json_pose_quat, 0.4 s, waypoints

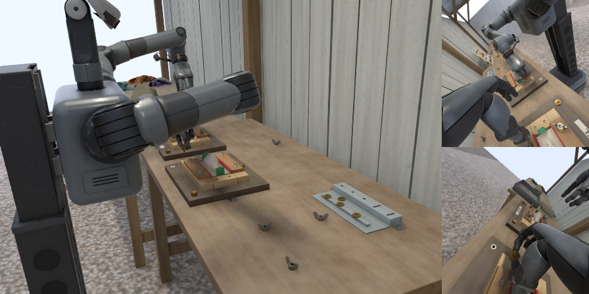R 343 298 97, 0 0 -100, 4 100 0, 6, tips 16 30 108, 25 60 108, 6 45 64, -14 42 56. L 416 540 242, 1 0 -100, 0 100 0, 71, tips 16 -3 123, 27 -90 125, 6 -90 125, -13 -40 66. Base. Camera 23 -981 542, 32 89 -32, 93 -36 -6
{"right": {"position": [0.343, 0.298, 0.097], "rotation": [0.002, 0.020, 1.000, 0.000], "gripper": 0.006, "thumb": [0.016, 0.030, 0.108], "index": [0.025, 0.060, 0.108], "middle": [0.006, 0.045, 0.064], "ring": [-0.014, 0.042, 0.056]}, "left": {"position": [0.416, 0.540, 0.242], "rotation": [0.003, -0.002, 1.000, 0.000], "gripper": 0.071, "thumb": [0.016, -0.003, 0.123], "index": [0.027, -0.090, 0.125], "middle": [0.006, -0.090, 0.125], "ring": [-0.013, -0.040, 0.066]}, "base": [0.000, 0.000, 0.000]}

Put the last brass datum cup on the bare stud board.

{"right": {"position": [0.304, 0.335, 0.056], "rotation": [0.000, -0.013, 1.000, 0.003], "gripper": 0.000, "thumb": [0.019, 0.036, 0.106], "index": [0.025, 0.054, 0.105], "ring": [-0.013, 0.043, 0.056]}, "left": {"position": [0.416, 0.539, 0.242], "index": [0.028, -0.090, 0.125]}}
